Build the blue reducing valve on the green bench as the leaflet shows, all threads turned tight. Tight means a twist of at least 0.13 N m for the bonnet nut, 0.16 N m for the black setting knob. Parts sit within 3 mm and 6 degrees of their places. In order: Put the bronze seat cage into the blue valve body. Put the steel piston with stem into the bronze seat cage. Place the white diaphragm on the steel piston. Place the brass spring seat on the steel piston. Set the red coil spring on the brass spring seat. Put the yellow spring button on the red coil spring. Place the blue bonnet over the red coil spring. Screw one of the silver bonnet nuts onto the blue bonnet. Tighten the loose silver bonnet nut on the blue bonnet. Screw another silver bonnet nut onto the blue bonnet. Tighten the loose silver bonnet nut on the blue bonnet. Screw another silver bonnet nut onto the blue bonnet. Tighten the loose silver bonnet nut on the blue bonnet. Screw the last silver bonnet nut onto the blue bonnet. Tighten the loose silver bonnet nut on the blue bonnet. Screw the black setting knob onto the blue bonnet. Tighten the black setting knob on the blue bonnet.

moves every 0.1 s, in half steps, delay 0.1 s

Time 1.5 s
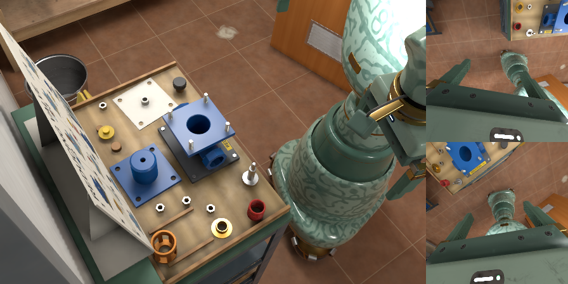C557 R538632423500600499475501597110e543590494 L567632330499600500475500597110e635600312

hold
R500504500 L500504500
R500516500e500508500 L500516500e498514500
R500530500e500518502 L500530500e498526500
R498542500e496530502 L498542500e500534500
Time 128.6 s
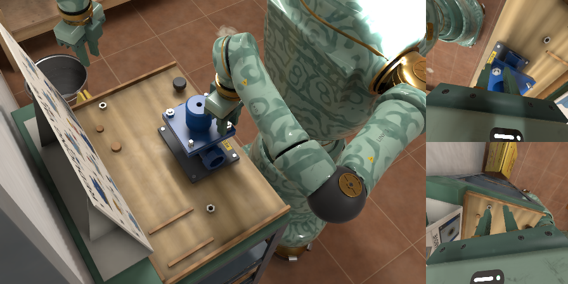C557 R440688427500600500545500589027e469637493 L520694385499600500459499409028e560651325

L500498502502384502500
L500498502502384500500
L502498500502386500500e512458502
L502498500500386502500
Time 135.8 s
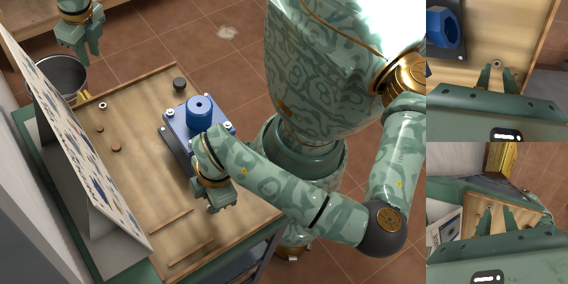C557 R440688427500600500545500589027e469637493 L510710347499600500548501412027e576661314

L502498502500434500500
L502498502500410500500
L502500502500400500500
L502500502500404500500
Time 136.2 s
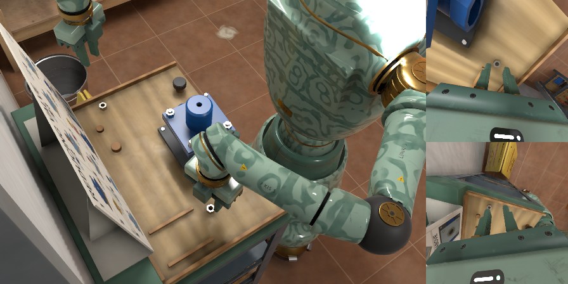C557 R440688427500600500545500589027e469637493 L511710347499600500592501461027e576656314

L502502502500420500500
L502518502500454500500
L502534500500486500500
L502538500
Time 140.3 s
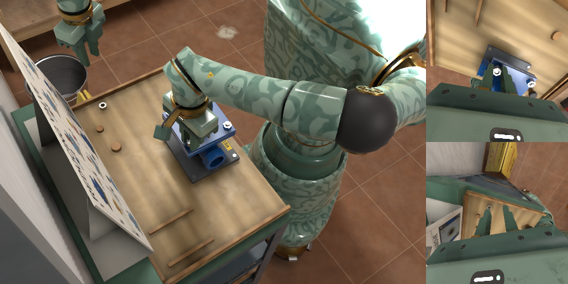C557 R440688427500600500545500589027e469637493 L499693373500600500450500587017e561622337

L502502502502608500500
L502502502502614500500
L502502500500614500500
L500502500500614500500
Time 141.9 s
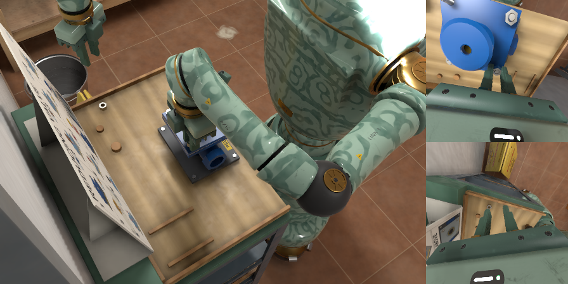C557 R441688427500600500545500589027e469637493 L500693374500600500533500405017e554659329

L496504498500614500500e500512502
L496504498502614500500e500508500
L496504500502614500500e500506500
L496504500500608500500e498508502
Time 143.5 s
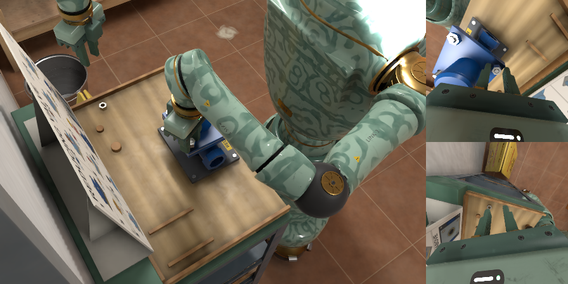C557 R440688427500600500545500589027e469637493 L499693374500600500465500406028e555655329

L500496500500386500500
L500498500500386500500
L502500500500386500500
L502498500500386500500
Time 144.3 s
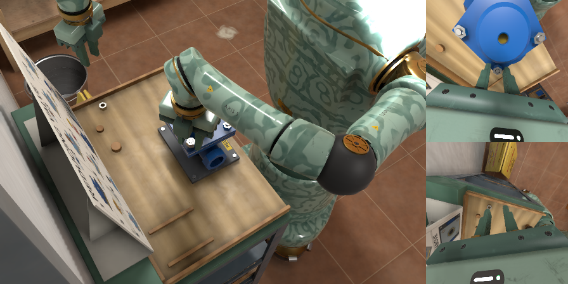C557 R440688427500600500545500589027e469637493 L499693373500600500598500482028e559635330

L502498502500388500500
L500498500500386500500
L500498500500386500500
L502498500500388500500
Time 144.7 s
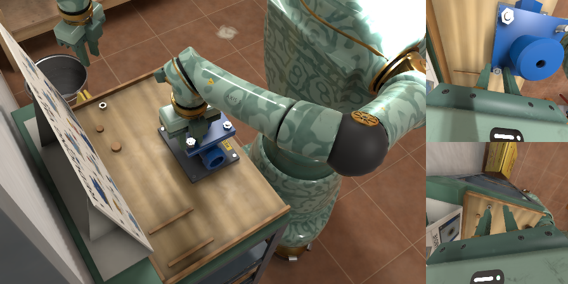C557 R440688427500600500545500589027e469637493 L499693373500600500577500564028e560626334

L502498502500388500500
L502498500500388500500
L502498500500386500500e502480514
L502498500500386500500e500496504
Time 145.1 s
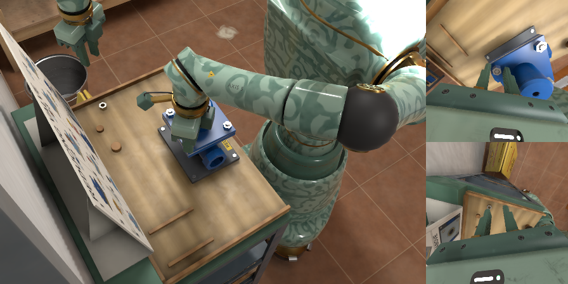C557 R440688427500600500545500589027e469636493 L499692373499600500501500600028e561619339

L500500500500386500500e498502500
L500500502500386500500e498502500
L502498502500388500500e500502498
L502498500500386500500e500500500
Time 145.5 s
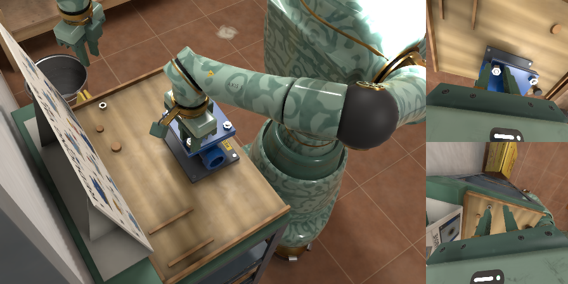C557 R440688427500600500545500589027e469637493 L499692374500600500424500565028e561619339

L500498500500412500473e500502498
L502500500500458500500
L500500502
hold
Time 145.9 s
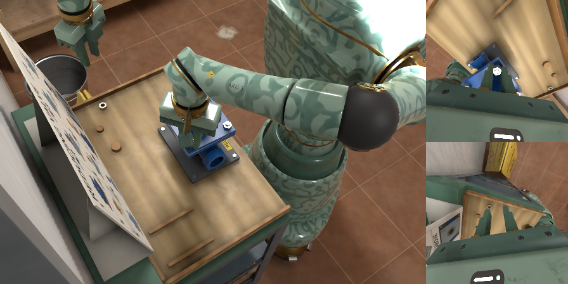C557 R440688427500600500545500589027e469636493 L499692373500600500404500530017e561619339

L500500502502528500500
L500500502502576500500
L500500502500608500500
L500500502500618502500
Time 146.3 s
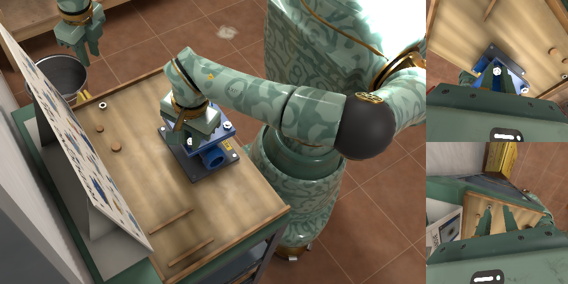C557 R440688427500600500545500589027e469636493 L499692373500600500437500578017e560624335

L500500502502620500500
L500500502502618500500
L500500502502616500500
L500500500500616500500
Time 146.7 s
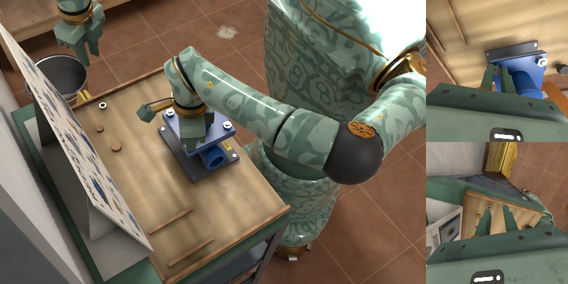C557 R440688427500600500545500589027e469636493 L499692374500600500522500598017e559635331

L500502500500618502500
L500502500502618500500
L500502500500616500500
L500502498500616502500
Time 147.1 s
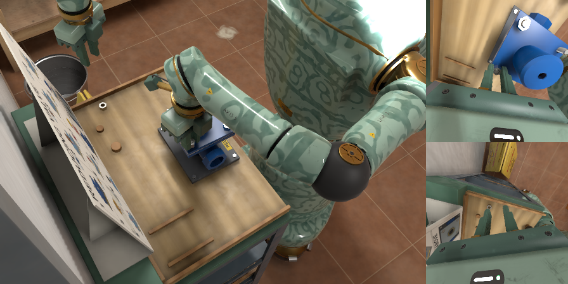C557 R440688427500600500545500589027e469636493 L500692374500600500590500544017e557644329

L500502498500616500500
L498502498500618500500e488552502
L498502498500618502500
L498502498500616502500
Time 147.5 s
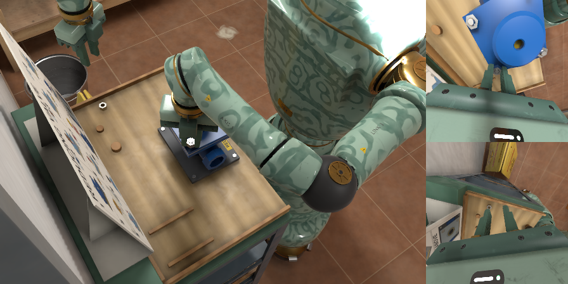C557 R441688427500600500545500589027e469637493 L500692374500600500595500468017e555654329

L498502498500616502500
L496502498500618502500e494528506
L496502498500618500500e498510502
L496502498500618500500e500502500
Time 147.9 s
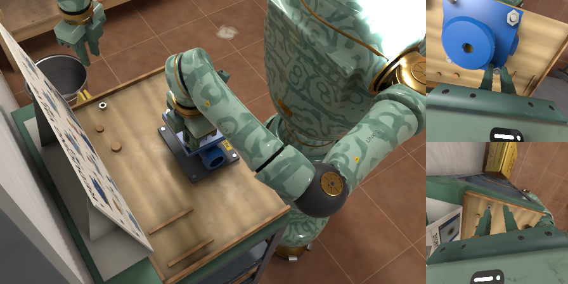C557 R441688427500600500545500589027e469637493 L500692374500600500523500403017e554660330

L496502498500616500500e500504500
L496502498500616502500e500504500
L496502500500618502500e500506500
L496502500500616500500e498504502
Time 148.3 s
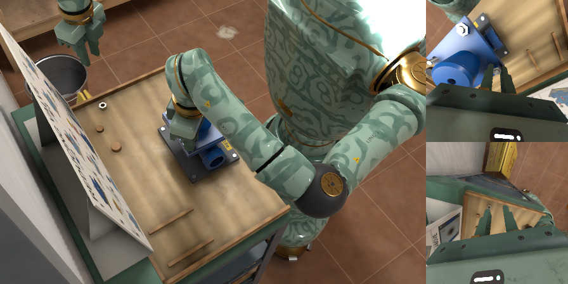C557 R441688427500600500545500589027e469637493 L500692373500600500439500421017e554660330

L496502500500616500500
L496502500500616500500
L496502502500590500511
L496502502500544502500
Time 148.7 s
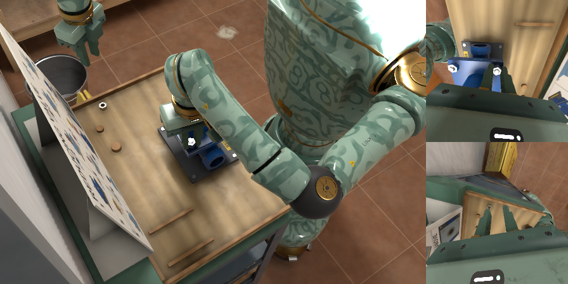C557 R440688427500600500545500589027e469637493 L499693373500600500402500478028e553664331

hold
L502498500
hold
hold
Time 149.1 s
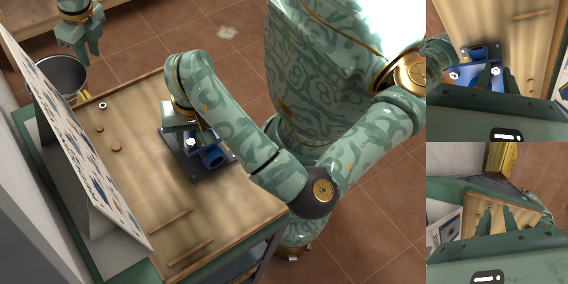C557 R440688427500600500545500589027e469637493 L499693373499600500401499483028e553665331

hold
L504498500500454500500
L504498500502408500500
L504498500502394500500
L502498500500394500500
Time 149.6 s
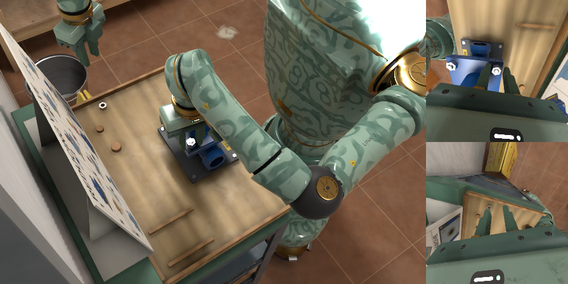C557 R440688427500600500545500589027e469637493 L500693373500600501419500442028e554659329

L502498500500392500500
L502498502500392500500
L502498502500394500500
L500498500500392500500
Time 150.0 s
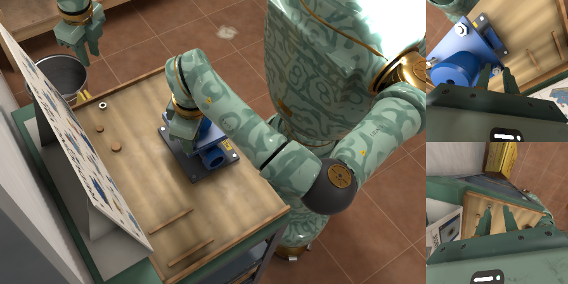C557 R440688427500600500545500589027e469637493 L500693374500600500488500401028e556649328

L500498500500394500500
L502498500500392502500
L502498500500392502500
L502498500500394500500
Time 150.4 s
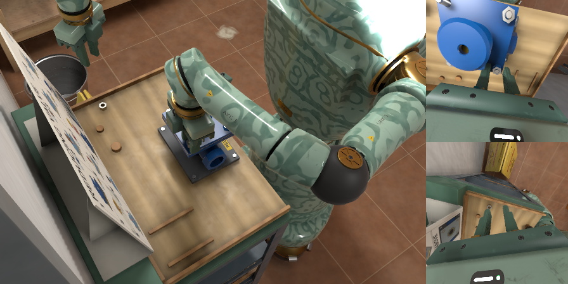C557 R440688427500600500545500589027e469637493 L500693373499600500565501424028e558640329

L502498502500394500500
L502498502500394500500
L502498502500394500500
L502498500500392500500
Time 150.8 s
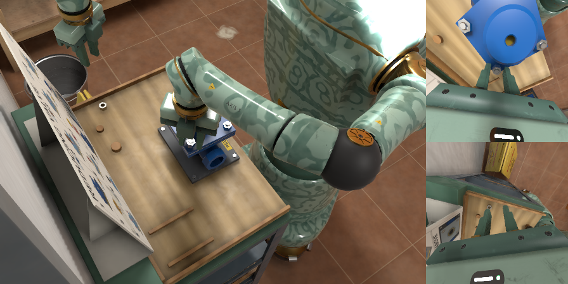C557 R440688427500600500545500589027e469637493 L500693373499600500600501495028e560631332

L500498500500392500500
L500498502502392500500
L502498502500394500500
L502498502500392498500e505454530
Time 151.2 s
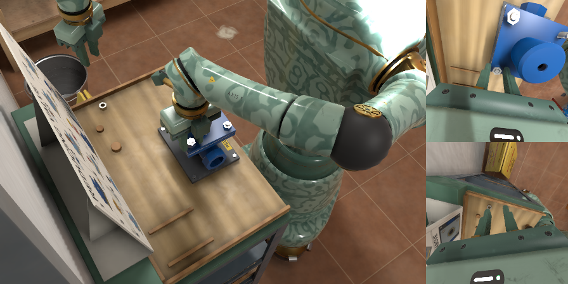C557 R440688427500600500545500589027e469637493 L500693374499600500564500577028e561623336

L502498500500392500500e504470520
L500498500500392500500e502492504
L502500500500394500500e500502498
L502500500500394500500e500500500
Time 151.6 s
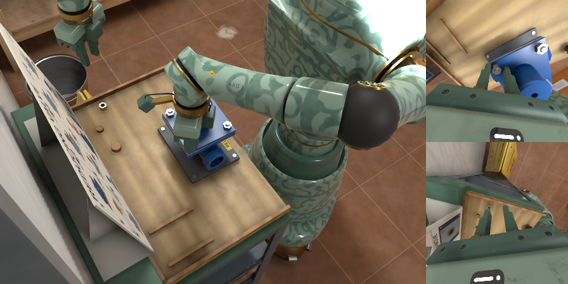C557 R440688427500600500545500589027e469636493 L500693373500600500496500600028e561619339

L502500500500392500500e500500500
L500498500500398500473e500500500
L500498500500438500500
L502498502500480500500
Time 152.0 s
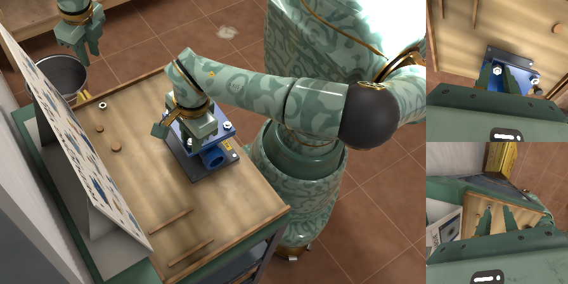C557 R440688427500600500545500589027e469636493 L500693373500600500429500570028e561618339

L502500502
L502500500500500500500
hold
L500500500500508500500
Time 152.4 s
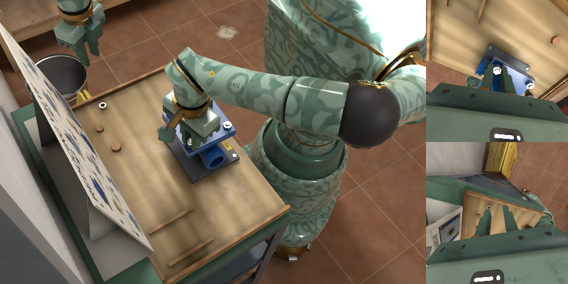C557 R440688427500600500545500589027e469636493 L500693374500600501426499567017e561618339

L500500500500550500500
L500500500500594500500
L500500500500612500500
L500500500500618500500
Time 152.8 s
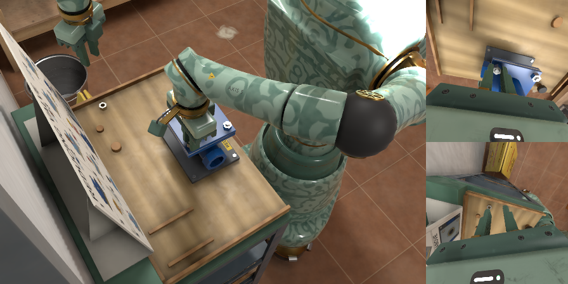C557 R440688427500600500545500589027e469636493 L500693374500600500466500594017e560625335

L500500500500618500500
L500500500500616500500
L500500500502616500500
L500500500502618500500
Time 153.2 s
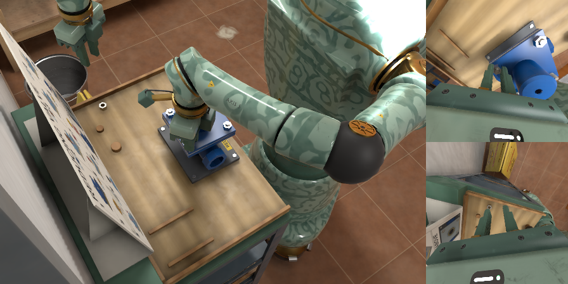C557 R440688427500600500545500589027e469636493 L500693373500600500552500585017e559635330

L500500500500616502500
L500500502500616502500
L500500502500616500500
L500500502500616500500
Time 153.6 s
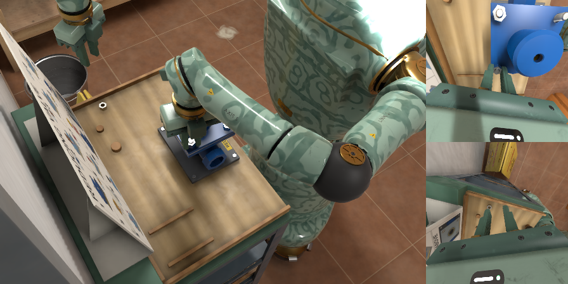C557 R440688427500600500545500589027e469636493 L500693373500600500600500502017e557645329

L502500502500616500500
L502500502500616500500
L502500500500616500500e490552504
L502500500500618500500
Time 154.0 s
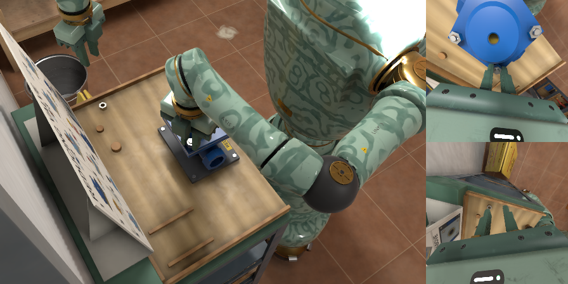C557 R440688427500600500545500589027e469636493 L500693373500600500572500431017e555655329

L502500500500616500500e492534506
L502500500500616500500e496518504
L502500500500616498500e498504502
L502500500500616498500e500502500
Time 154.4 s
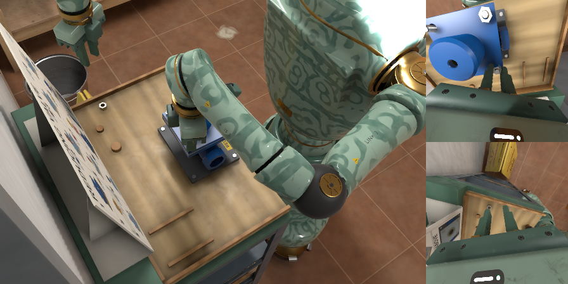C557 R440688427500600500545500589027e469636493 L500693374499600500491500400017e554660330

L502500498500616500500e500500500
L502500498500616500500e500502500
L502500498500614498500
L502500498498608500511
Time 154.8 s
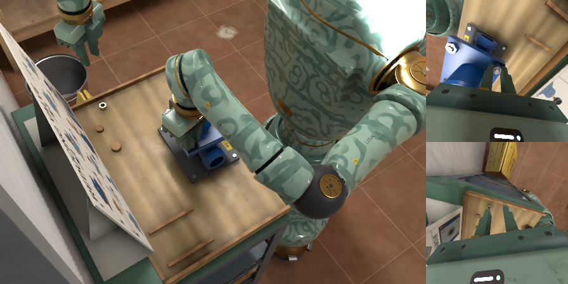C557 R440688427500600500545500589027e469637493 L500693374500600501411500453017e554662330

L502500498500568500500
L502502500500524500500
hold
hold
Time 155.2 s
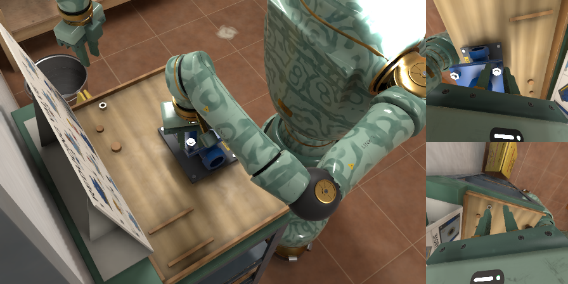C557 R440688427500600500545500589027e469637493 L500693373499600500402499483028e553665331

hold
hold
L502498500500454500500
L502498500500408500500
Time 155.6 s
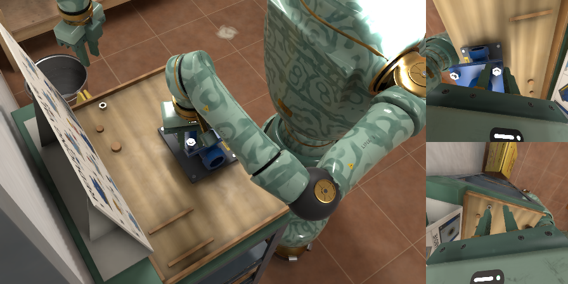C557 R440688427500600500545500589027e469637493 L500693373500600500405500469028e553664330

L500498500500390500500
L500498502500392500500
L502498500500392500500
L502498500500390502500
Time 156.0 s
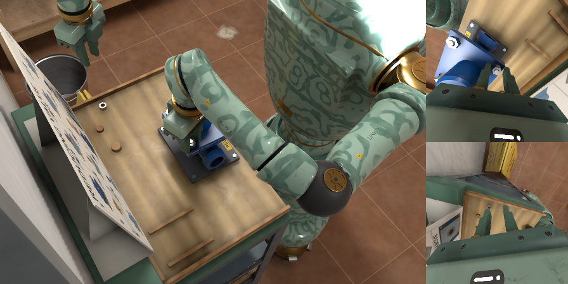C557 R440688427500600500545500589027e469637493 L500693373500600500459500409028e555654329

L502498500500392502500
L502498500502394500500
L502498502502392500500
L502498502500392500500
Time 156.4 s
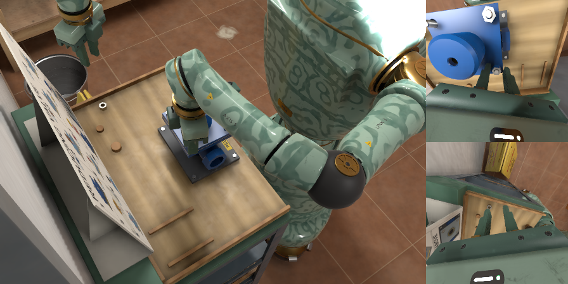C557 R440688427500600500545500589027e469637493 L500693373500600501540501409028e557644328

L502498500500394500500
L500498500500392500500
L500498500500390500500
L502498502500394500500
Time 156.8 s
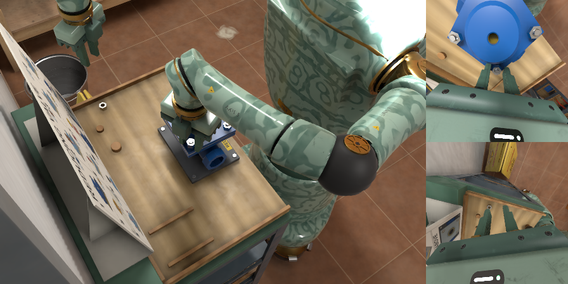C557 R440688427500600500545500589027e469637493 L500693373499600501595501469028e559635330

L502498502500394500500
L502498502500392500500
L502498500500394500500
L502498500500392498500e505456524
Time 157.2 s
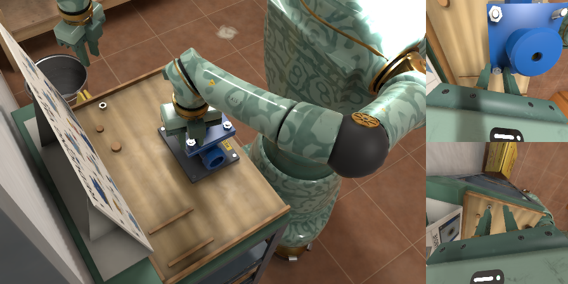C557 R440688427500600500545500589027e469637493 L500693373499600500588500548028e560626334

L500498500500392498500
L500498502500392500500
L502498502500392500500e504478514
L502498500500392500500e502494502
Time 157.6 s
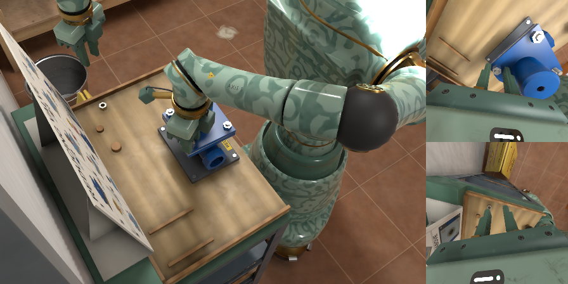C557 R440688427500600500545500589027e469637493 L500693374500600500524500597028e561619339

L502500500500392500500e500502498
L502500500500392500500e500502498
L500498500500390500500e500500500
L500498500500398500473e500500500
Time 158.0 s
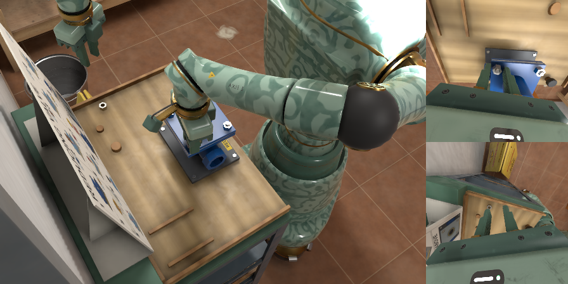C557 R440688427500600500545500589027e469636493 L500693373499600501436499577027e561619339

L502500500500438500500
L502500500500478500500
Le498504498
L502500500500508500500
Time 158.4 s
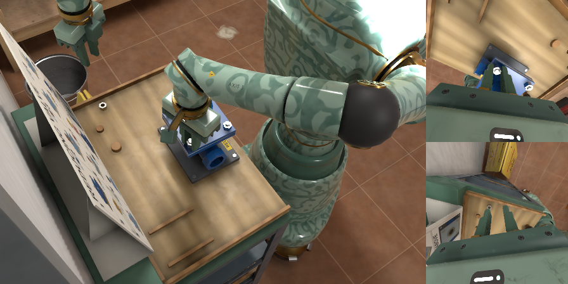C557 R440688427500600500545500589027e469636493 L500693373499600500423499564017e561619339

L502500500500550500500
L502500500500594500500
L502500500500614500500
L502500500500620500500
